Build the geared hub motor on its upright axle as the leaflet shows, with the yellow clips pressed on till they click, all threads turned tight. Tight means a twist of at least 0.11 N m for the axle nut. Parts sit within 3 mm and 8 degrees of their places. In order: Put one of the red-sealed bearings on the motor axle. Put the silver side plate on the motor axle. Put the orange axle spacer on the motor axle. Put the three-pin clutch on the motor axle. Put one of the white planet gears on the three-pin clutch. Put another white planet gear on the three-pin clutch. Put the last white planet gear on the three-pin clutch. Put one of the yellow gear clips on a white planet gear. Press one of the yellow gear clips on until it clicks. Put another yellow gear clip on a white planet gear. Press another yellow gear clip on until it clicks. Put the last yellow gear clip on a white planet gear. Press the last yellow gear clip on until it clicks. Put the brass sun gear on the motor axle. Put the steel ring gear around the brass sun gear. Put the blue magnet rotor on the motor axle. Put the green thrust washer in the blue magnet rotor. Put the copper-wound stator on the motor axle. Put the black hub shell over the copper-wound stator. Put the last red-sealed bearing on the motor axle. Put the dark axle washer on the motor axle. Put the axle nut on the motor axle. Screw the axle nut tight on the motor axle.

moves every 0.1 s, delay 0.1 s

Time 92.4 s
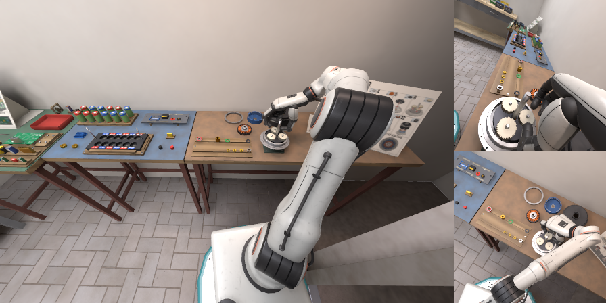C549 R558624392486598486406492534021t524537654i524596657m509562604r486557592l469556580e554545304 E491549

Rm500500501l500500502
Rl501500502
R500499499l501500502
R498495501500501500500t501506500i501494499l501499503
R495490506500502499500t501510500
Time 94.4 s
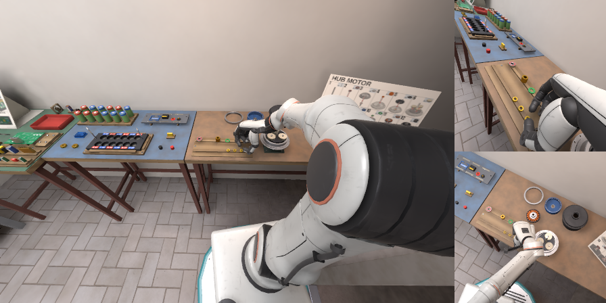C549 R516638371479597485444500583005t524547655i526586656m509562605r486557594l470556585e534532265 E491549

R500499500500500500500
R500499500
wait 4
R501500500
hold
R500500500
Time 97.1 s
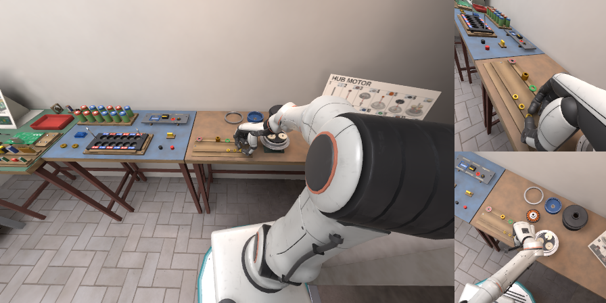C549 R516642372479597485444500583000t524551655i526580657m509562605r486557594l470556585e535532268 E491549

Rr500500496l501501496
Rt501506498i501494498m500500495r500500496l501501496
Rm500500495r500500496l501501496
Rm500500496r500501496
Rm500500496r500501496l500501497
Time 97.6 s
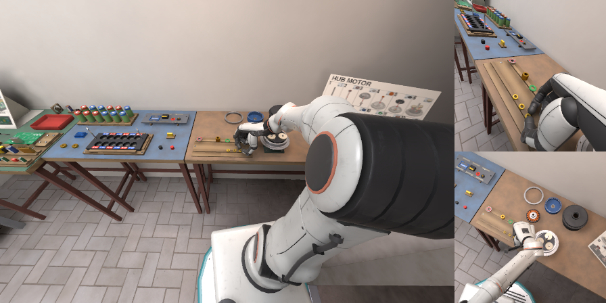C549 R516642372479597485444500583000t524551655i526580657m509561597r486557587l470557578e535532268 E491549

R500497499m500500496r500501496l500501497
R501485499m500500496r499501496l500501497
R502470502500499500500i501494497m500501497r499501497l500501497
R508460508500498500500
R515455516500497500500m500502498r500502498l500501499
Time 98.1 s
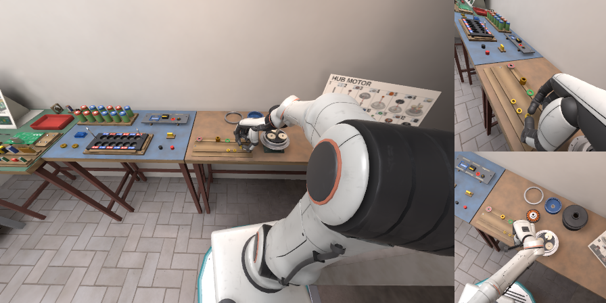C549 R517633373479597486443500582000t525552655i526580657m509562591r486558581l469559573e534532265 E491549

R523457523499496500500
R528463528499495500500
R533468531499495500500
R536472532500495500500
R539477533500495500500
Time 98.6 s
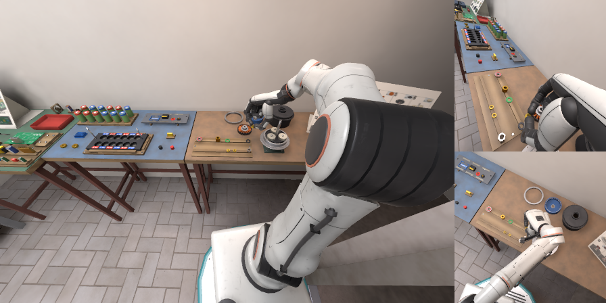C549 R531613387480597484437500578000t524552655i526580657m509564589r486560580l469560572e537533275 E491549

R541483530500495500500
R543492525500495500500
R541501516500496501500
R534514501500497501500
R525524488500497500500
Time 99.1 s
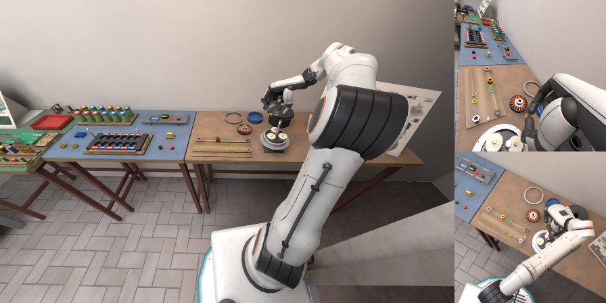C549 R552608399481597482431499572000t524552655i526580657m509564589r486560580l469560572e548540295 E491549

R514526481500497499500
R505523481500498499500
R500513487
R500504495
hold
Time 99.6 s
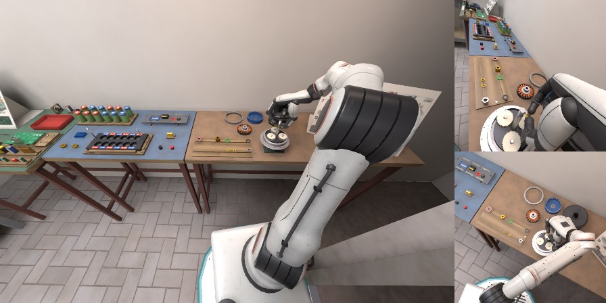C549 R558619392482597482428500569000t524552655i526580657m509564589r486560580l469560572e550539294 E491549

hold
hold
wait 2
R500499498
hold
hold
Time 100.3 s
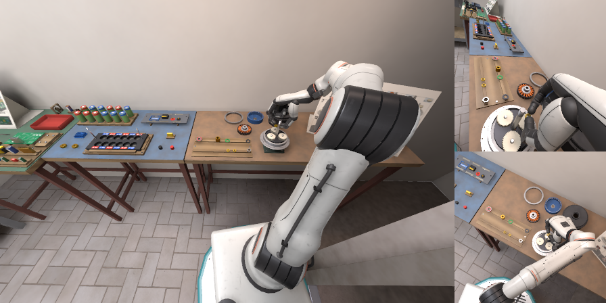C549 R558619392482597481428500569000t524552655i526580657m509564589r486560580l469560572e550539294 E491549

hold
R500505500
R500511500
R500512499
R500508499
R500504499
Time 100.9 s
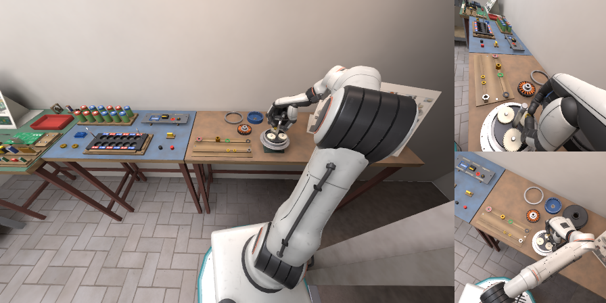C549 R558623392482597481428500569000t524552655i526580657m509564589r486560580l469560572e550540295 E491549

R500502499500499500500
hold
R500499499500500500500t502507497r499501499
Rt501505498i500495498
Rt500502499i500498499r500500499
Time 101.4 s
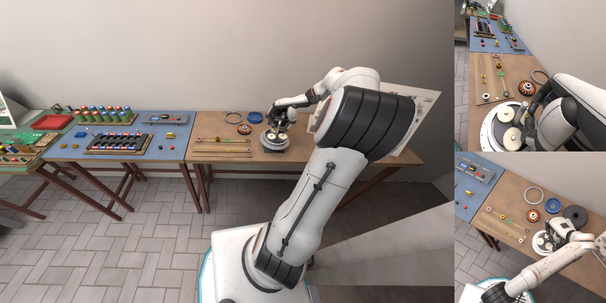C549 R558624392482597481428500569000t525552655i526580657m509564589r486561579l469560572e551540295 E491549

Rt500499500i500501500r501499500
Rt500498500
Rt500497500i500503500
Rt500498500i500504500m500499505r499500504l500499502
Rm500499508r499499505l501497507
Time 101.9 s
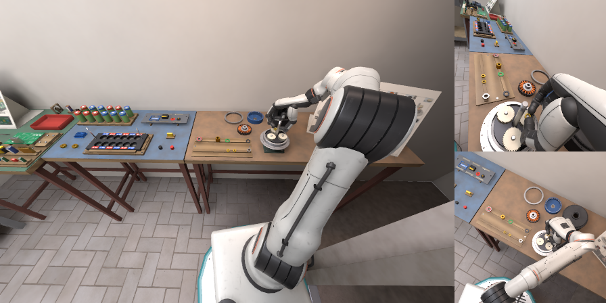C549 R558624392482597481428500569002t525549655i526582657m509563590r486560580l469560573e550540295 E491549

Ri499501500m500500508r500498510l500498504
R499499499t500501500m499500509l501497505
R499497499500500498500t500501500m500500503r500499506l501498504
R498495499500499494500m500500503l501498504
R496496498499498489500m500500503r500500503l501500503
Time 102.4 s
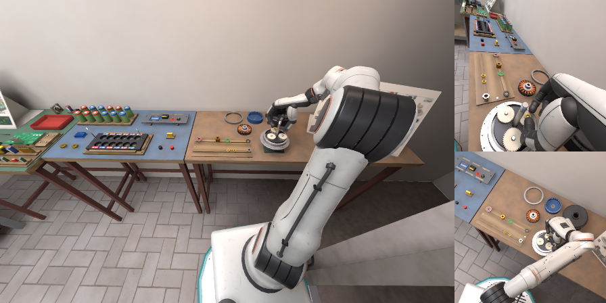C549 R558623392484597481428502569002t525550655i525584657m509562601r486557591l470555581e550540295 E491549

R494498497498497486500r500500502
R496499498499498490500m500500503l500501502
hold
hold
hold
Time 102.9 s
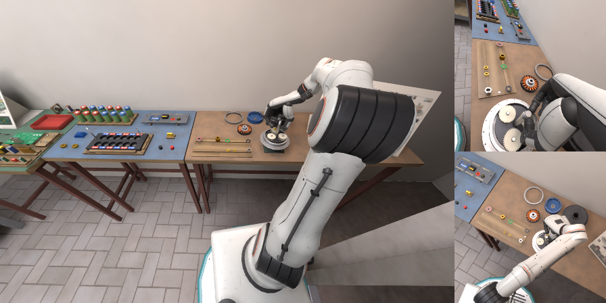C549 R557623391500598479427514567002t525550655i525584657m509562605r486557594l470555584e546538292 E491549

Rt500503500i501496500
Rt500505500i501494500
Ri501494500
Rt500504500i501494499
Rt500503500i500498499
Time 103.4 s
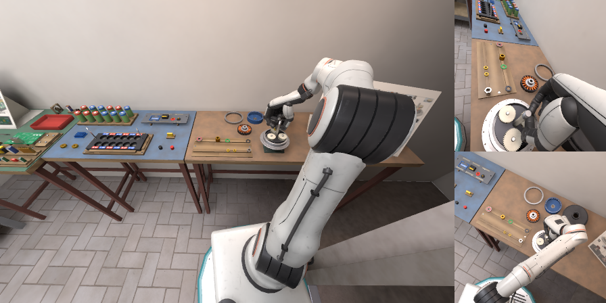C549 R557623391500598479427514567000t525554655i526578657m509562605r486557594l470555584e546538292 E491549

Rt500504500
Rt500499500i500499500
R500500499t500502498i501495498m500500499r500500499l501500499
R500501499t501508495i502490495m500500495r500500496l501501497
R500503500t502513493i503487493r500500496l501501496
R500506502t501509496i501491496m500500495r500500496l501501496
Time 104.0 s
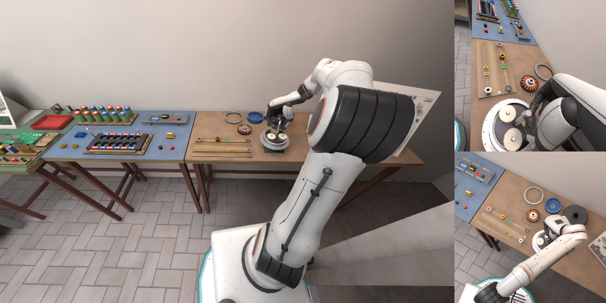C549 R557623391500598479427514567000t525557654i528573656m509562602r486557591l470556582e546538292 E491549

R500508502i499493496m500500496r500500496l501501497
R500510501t501513494i498489493m500500496r500500496l500501497
R500511499i501488493m500500496r500501496l500501497
R500515497m500500496r500501496l500501497
R500518496m500500496r500501496l500501497
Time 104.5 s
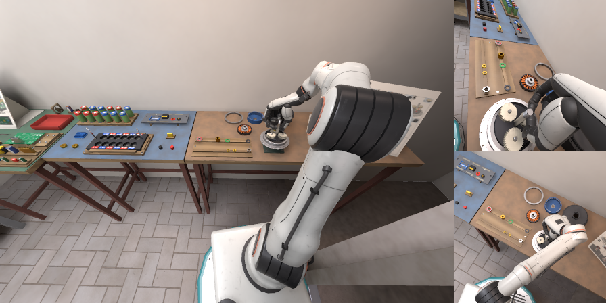C549 R557625393500598480427513567000t525559652i531572654m509562595r486558585l470558576e546539294 E491549

R500520495m500500496r499501496l500501497
R500520494i497490496m500501497l500501497
Rm500501497r499502498
Rm500502498
Rm500501499r500502499
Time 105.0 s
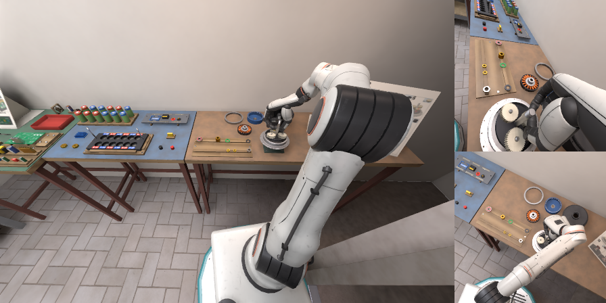C549 R557626393499598480427513567000t523558651i527572653m509563589r486559580l469559572e546539294 E491549

Rt504512497r500502499
hold
R502517497
R502511498i502489496
R502505499
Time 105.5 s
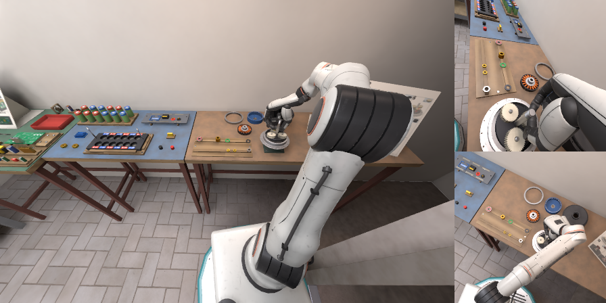C549 R557626393500598480427513567000t523558651i528572653m509564589r486561579l469559572e546539294 E491549

R502500499
R501496497
R501492496
R500492496t503512494i501488493
R500495497
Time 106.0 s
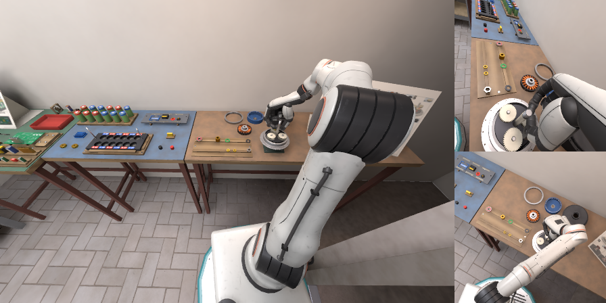C549 R557623391500598479427514567000t524559653i529573656m509564589r486561579l469559572e546538293 E491549

hold
hold
hold
R501499500501501505500i502488493m500500501l500500501
R502498500501502510500t502504497i501496496m500500503r500498503l501498503
R503499500501502511500t501493500i497508499m500499508r500498505l501497508
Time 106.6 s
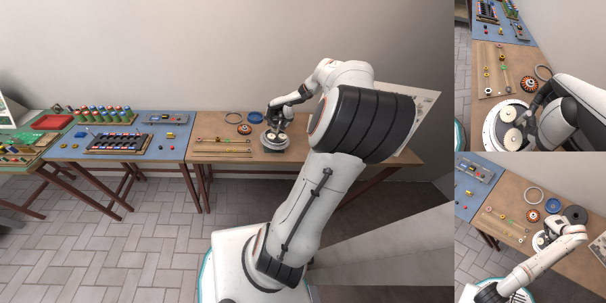C549 R557622391497598480427511567000t524559653i530573656m509564589r486561579l469559572e547538292 E491549

R502500500501502511500t499487501i493515501m500497512r500497512
R501501499501501507500i497513502m499498511r500498510
R501502499t500494502m499500508l500500502
R499504499i499502501m500500503r500500503l500500502
R499506499m500500502l501500502
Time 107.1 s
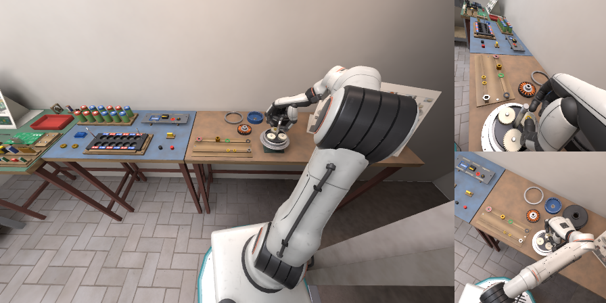C549 R557623392482597482428500569007t524546654i526587656m509562604r486557592l469556580e550540295 E491549

R500505499l501500502
Rt500501500l501500502
hold
Rt500503498i500497498m500501499r500500499l500499501
Rt501505498i501494497m500500496r500500496l500500497
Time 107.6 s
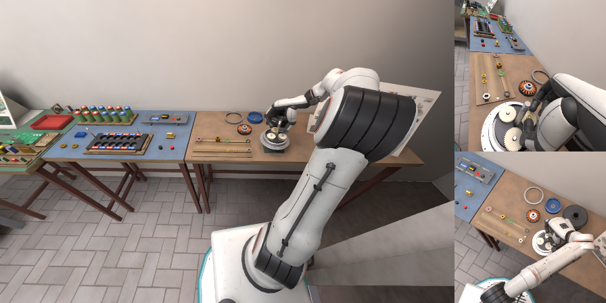C549 R557625392482597481428500569007t524547655i525588657m509561605r486557594l470556583e550540295 E491549

Rt501507497i502493496m500500495l501501496
Rt500503499i500497499m500500495r500500496
Rt500501500m500500495r500500496l501501497
Ri500499501m500500496r500500496l501501497
Rt500501500i500499500m500500496r500501496l500501497
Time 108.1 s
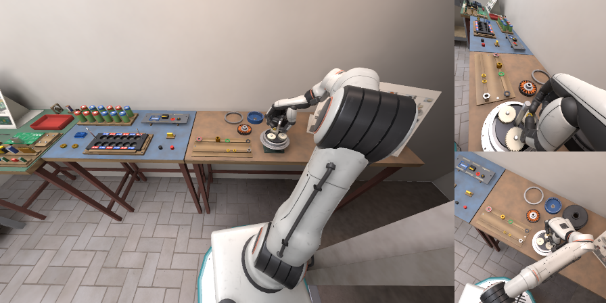C549 R557625391482597481428500569000t525552653i526583654m509562598r486557588l470557579e550540295 E491549

Rm500500496r500501496l500501497
Rt500504499i500496499m500500496r499501496l500501497
R499499499m500501496r499501496l500501497
R499498499l500501497
R500498499t501505499i501496499m500502498r500502498
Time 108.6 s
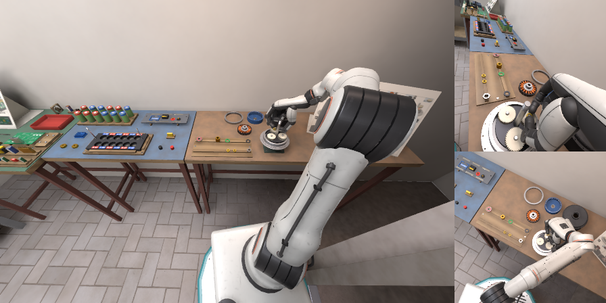C549 R557625392482597481428500569000t525552653i526582655m509562591r486559582l469559574e550540295 E491549

Rr500502498l500500499
Ri501495498m500501499
hold
hold
R499497499t500506498r500501500
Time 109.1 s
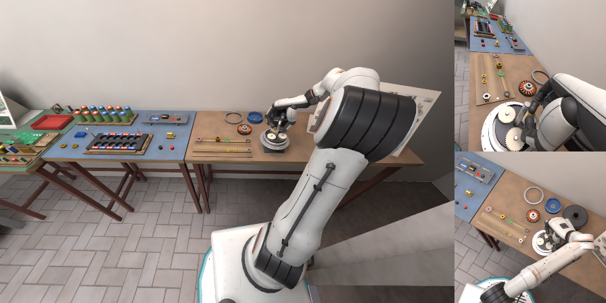C549 R557624391482597481428500569000t525552654i526582656m509564589r486560580l469559572e550540295 E491549

R499494499
hold
R500497500
hold
hold
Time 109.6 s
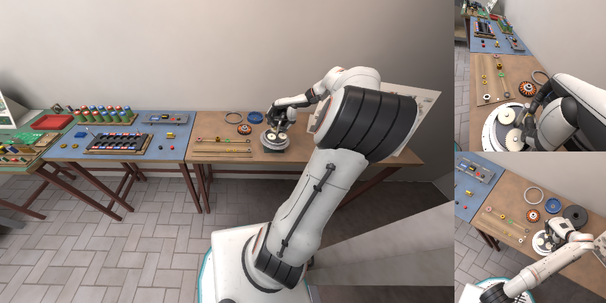C549 R557623391482597481428500569000t525552655i526581656m509564589r486561580l469559572e550540295 E491549

R500501500
R500503500
R501502500
hold
R501500499
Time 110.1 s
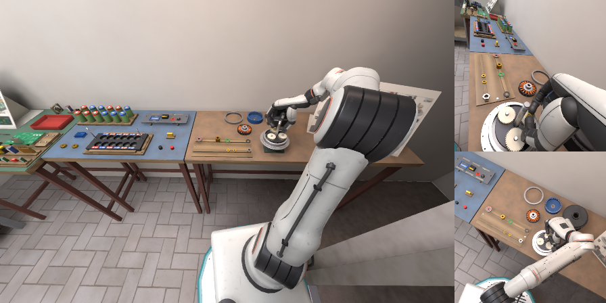C549 R557624392482597481428500569000t525553655i526582656m509564589r486561580l469559572e550540295 E491549

R501500499
hold
hold
Rt500504497i500496498
Rt500501499i500499499
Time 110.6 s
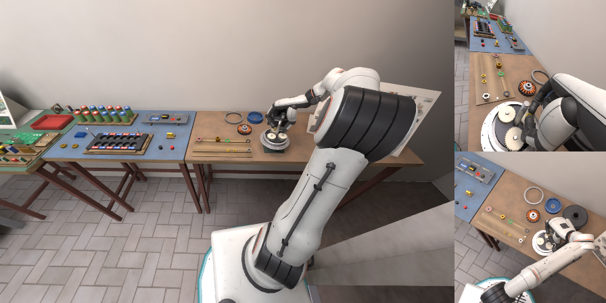C549 R558624392482597481428500569000t525553655i526582656m509564589r486561580l469559572e550540295 E491549

Rt500499500i500501500
Rt500498500
Rt500497500i500502500
Rt500497500i500503500
Rt500496500m500499504r500499502l500499502
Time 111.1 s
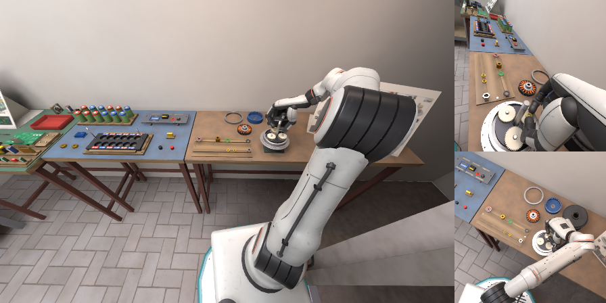C549 R558624392482597481428500569002t525550655i526583656m509564589r486561580l469559572e550540295 E491549

Rm500498509r500500505l501496504
R500498500m500497511r500498505l500499506
R499491504m500499510r500497509l501499504
R496485510m500500507l501499508
R485483517m500500503r499501505
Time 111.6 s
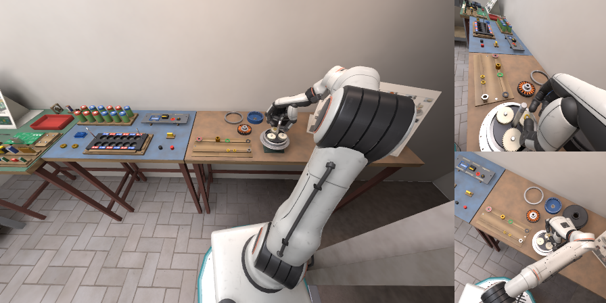C549 R558622393482597481428500569005t525547655i526586656m509561602r486558589l469557578e550540295 E491549

R474485521m500501502r500500503l501499504
R462491517500501500500
R455498508500503500500r500499502l500500501
R450505495500508500500
R451509485501514500500
